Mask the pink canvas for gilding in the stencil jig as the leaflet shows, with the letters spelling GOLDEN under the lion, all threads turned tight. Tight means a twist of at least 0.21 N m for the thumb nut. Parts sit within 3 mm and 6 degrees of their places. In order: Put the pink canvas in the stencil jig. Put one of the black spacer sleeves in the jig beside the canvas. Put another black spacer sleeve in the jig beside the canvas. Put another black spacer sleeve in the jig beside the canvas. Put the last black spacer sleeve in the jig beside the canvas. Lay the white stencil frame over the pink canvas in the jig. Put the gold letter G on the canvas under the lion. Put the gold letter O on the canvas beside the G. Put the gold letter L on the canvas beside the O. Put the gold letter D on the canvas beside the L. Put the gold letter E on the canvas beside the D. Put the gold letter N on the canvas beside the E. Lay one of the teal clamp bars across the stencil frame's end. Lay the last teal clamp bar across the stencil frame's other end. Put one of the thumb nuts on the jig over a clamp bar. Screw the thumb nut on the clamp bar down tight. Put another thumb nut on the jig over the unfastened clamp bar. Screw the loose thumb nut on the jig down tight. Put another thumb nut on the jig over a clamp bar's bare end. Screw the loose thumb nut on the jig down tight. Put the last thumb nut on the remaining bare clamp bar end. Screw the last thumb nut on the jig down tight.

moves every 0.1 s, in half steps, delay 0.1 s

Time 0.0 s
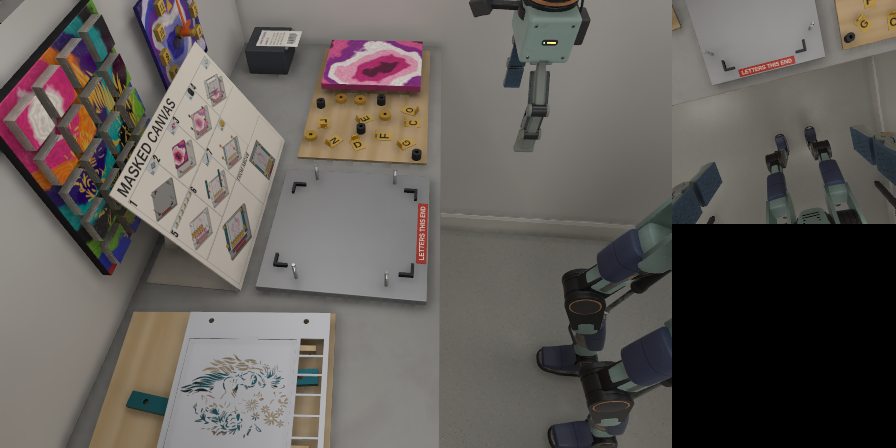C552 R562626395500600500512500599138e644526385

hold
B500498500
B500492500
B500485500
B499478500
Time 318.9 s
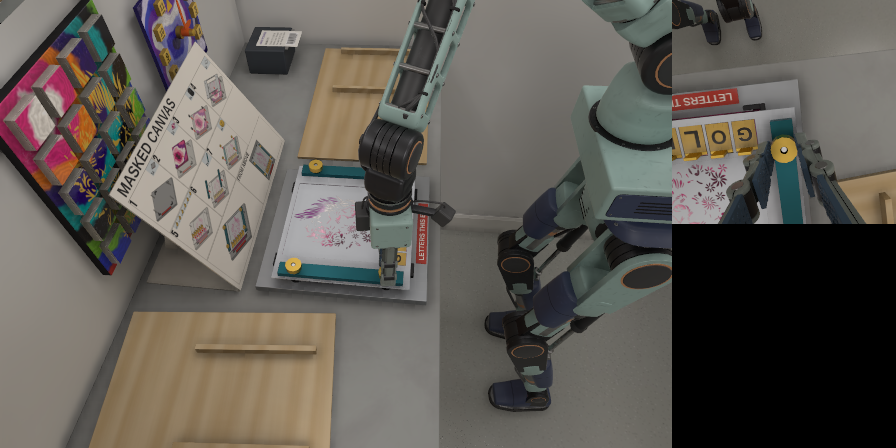C552 R512683366500600499481499402027e554557420

R501500498501604498500
R500500500500578500500
R500500500500552500500
R500500500500538500500
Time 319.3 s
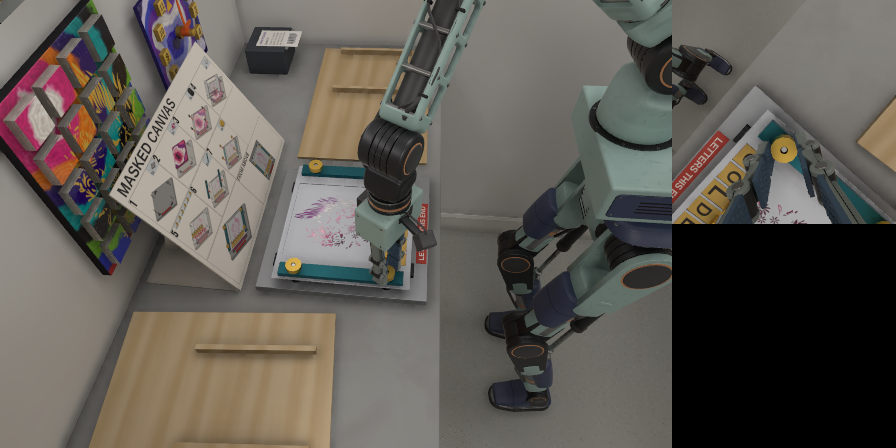C552 R512683366500600499429500430027e556554414

R500500500501536498500
R502500501501536498500
R502500501500540500500
R502500501500564500500
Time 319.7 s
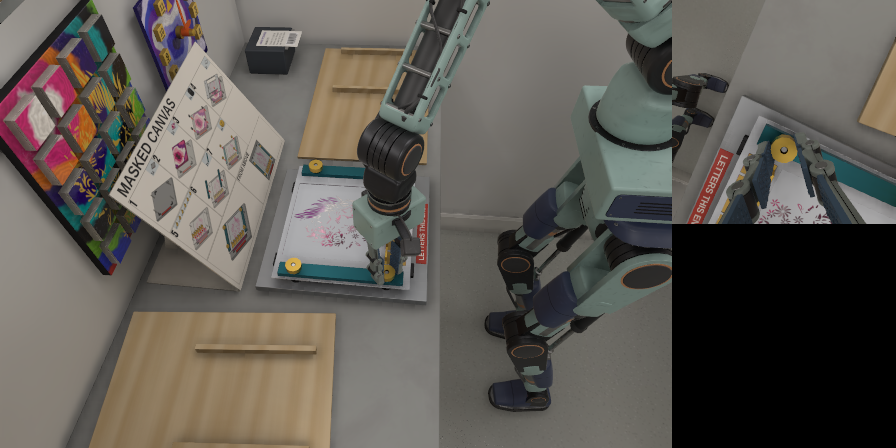C552 R512683366501600499412500453027e557553412

R502500501501592498500
R503500499501604498500
R503500499501606498500
R503500499501608498500
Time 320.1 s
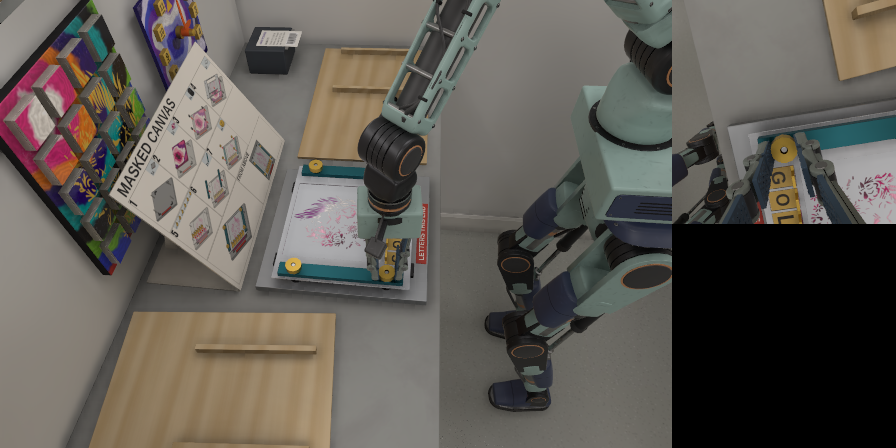C552 R512683366500600499403500524027e561550405

R503498499501608498500
R503498499501608498500
R503498499501608498500
R503498499501608498500
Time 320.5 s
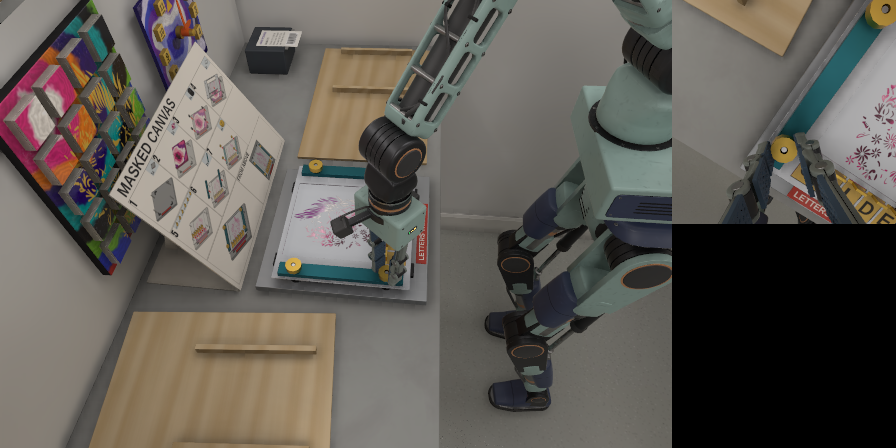C552 R512683366500600499450501587027e564549397

R503498499499608497500
R503498499499606497500
R503498499501602498500
R503498499501576498500
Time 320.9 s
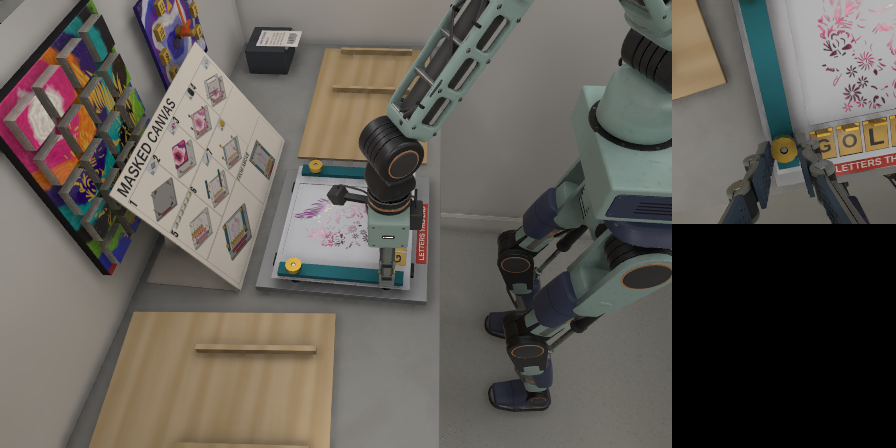C552 R512683366500600499528501596027e567548390

R503498499501546498500
R503498499501534498500
R503498499501532498500
R503498499501530498500
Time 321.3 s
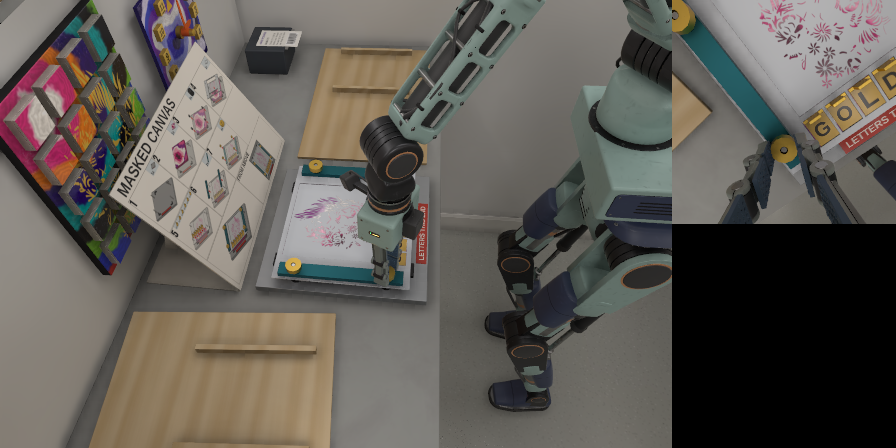C552 R512683366500600499556500583027e568548387

R503498499501528498500
R503498499501530498500
R503498499500530500500
R503498499500530500500
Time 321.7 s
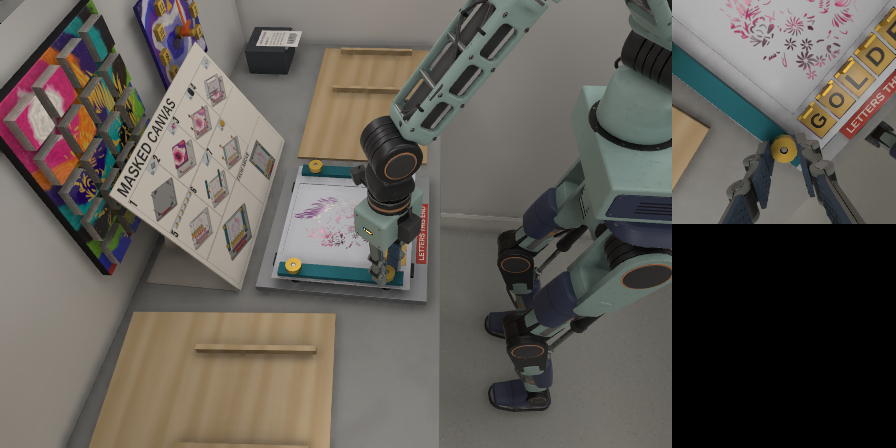C552 R512683366500600499573500568027e569549385

R503498499501530498500
R503498499501530498500
R503498499500530500500
R503498499500530500500
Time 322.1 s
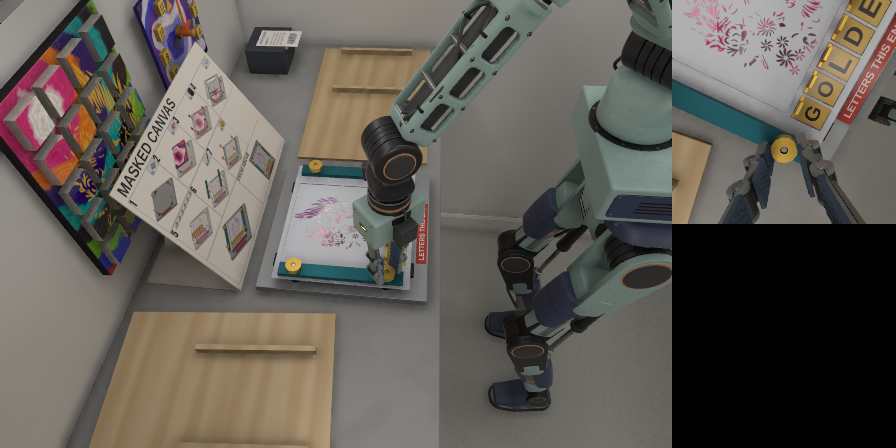C552 R512683366500600500587500549027e570549383

R503498499498530499500
R501498498499530497500
R501498498501530498500
R501498498500530500500
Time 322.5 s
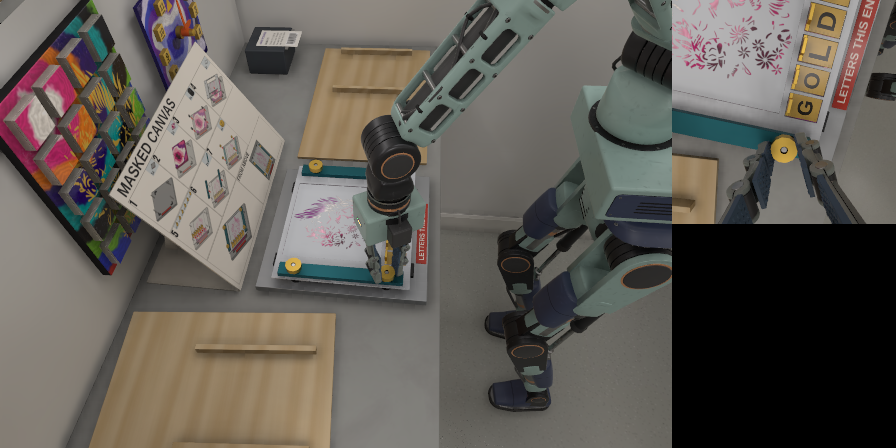C552 R512683366501600499596500528027e571549381

R503498499500530500500
R503498499500530500500
R501498498500530500500
R500500500500490500500
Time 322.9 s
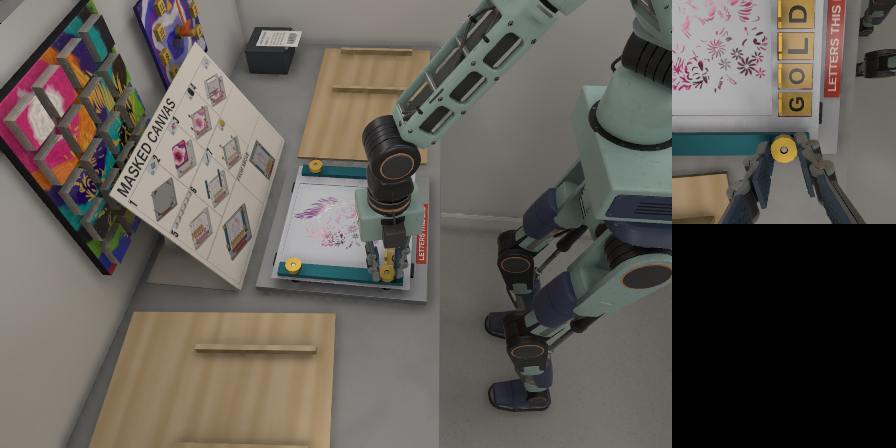C552 R512683366500600499600500507027e572550379

hold
hold
hold
hold
R500500500500514500500
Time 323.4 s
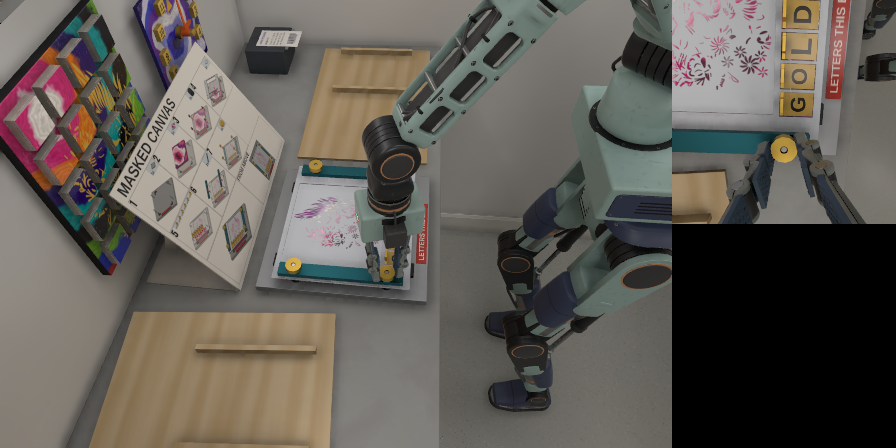C552 R512683366500600499599500516027e572550380

R500500500500528500500
R500500500500522500500
hold
R500500500500504500500
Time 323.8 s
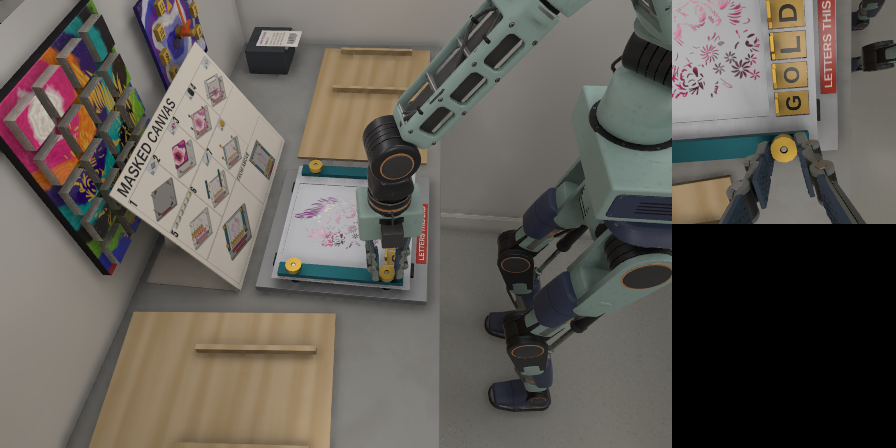C552 R512683366500600499600500504027e572550379

hold
R500500500500502500510
hold
hold
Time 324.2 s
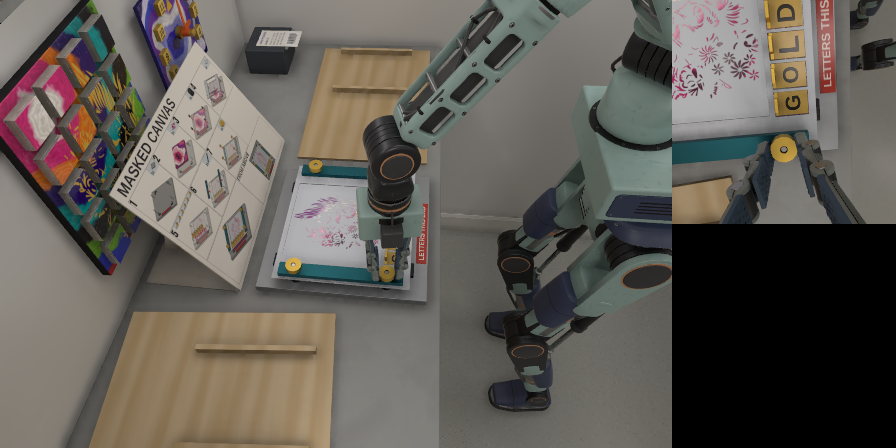C552 R512683366500600499600500503033e572550379

hold
R500496500
R500476500
R502454501500500500523
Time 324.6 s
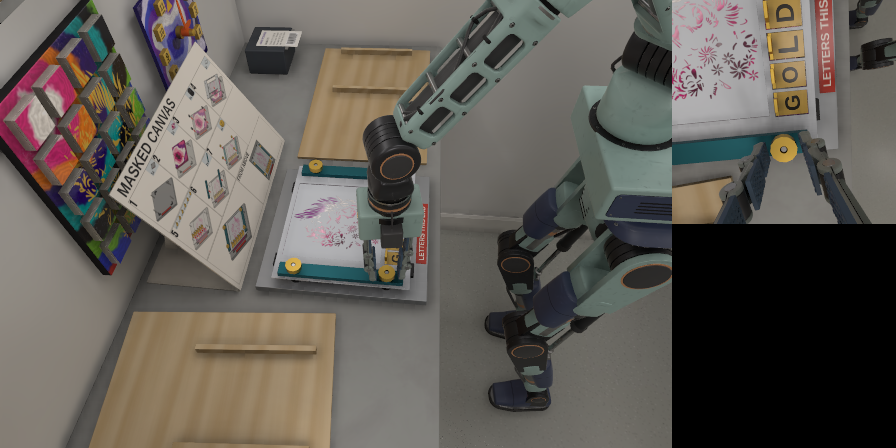C552 R512682366500600499600500502037e573549379

R507432500
R517418496
R529422495
R541434495
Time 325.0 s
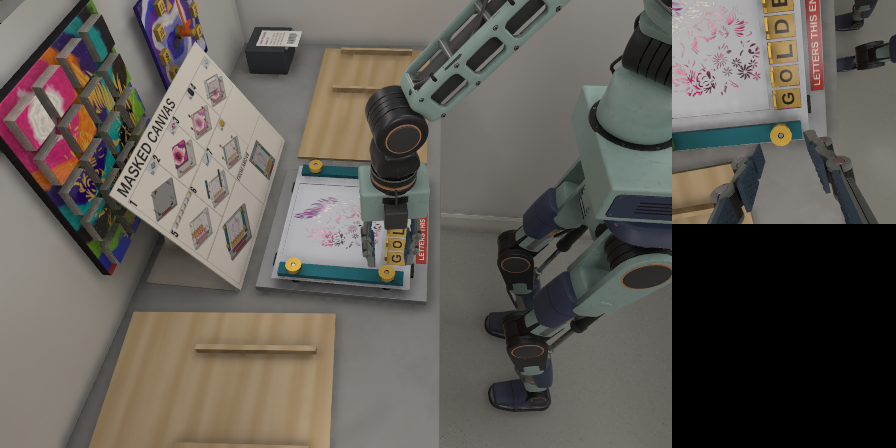C552 R514667365500600499600500502060e583540383

R552444493
R556450493
R549460493
R539472494
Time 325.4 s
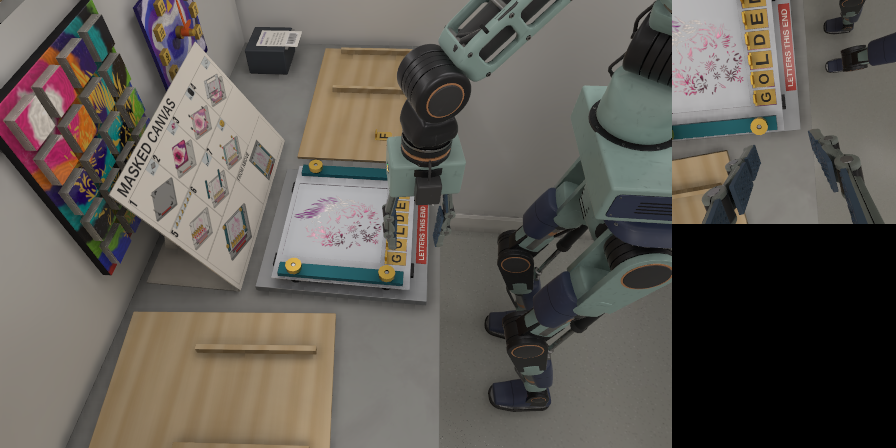C552 R525655364500600499600500502060e595533389

R521486497
hold
R498500499
hold
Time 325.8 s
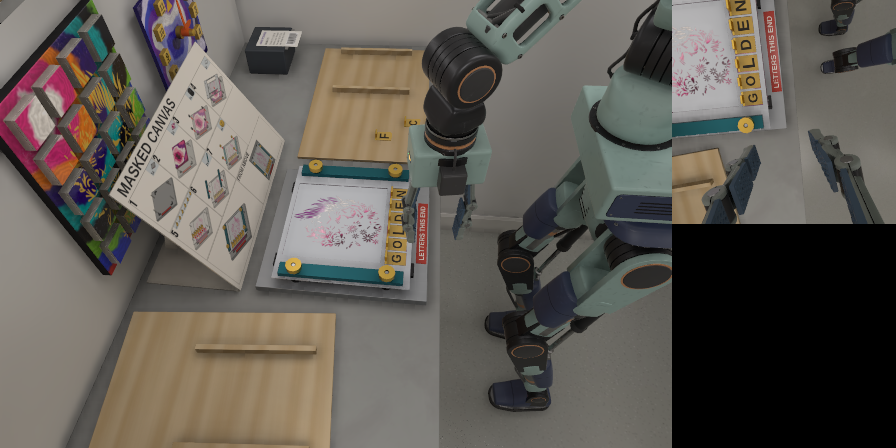C552 R529652363500600499600500502060e597532390

hold
hold
hold
hold
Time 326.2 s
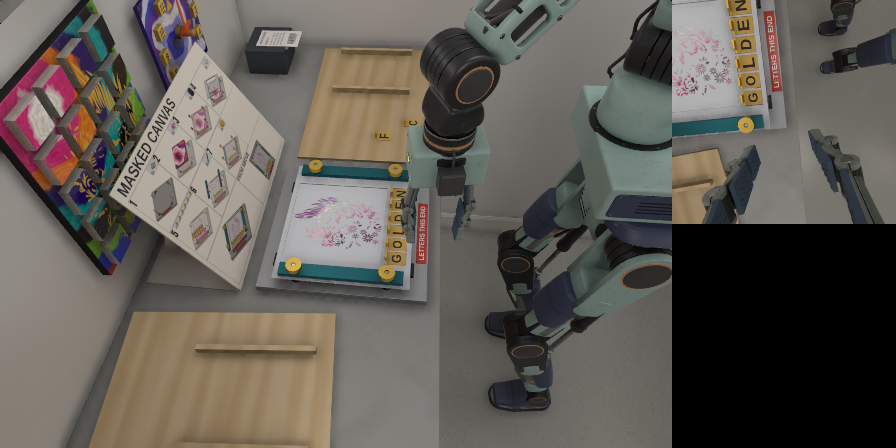C552 R529652363500600499600500502060e597532390

hold
hold
hold
hold
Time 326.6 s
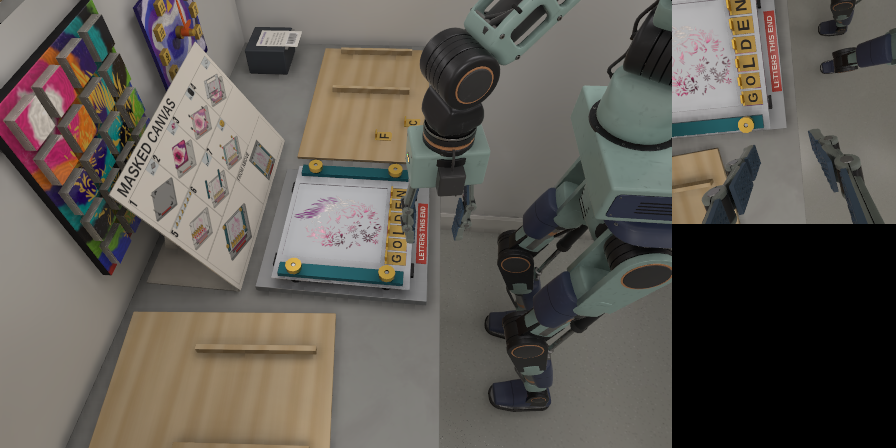C552 R529652363500600499600500502060e597532390

done
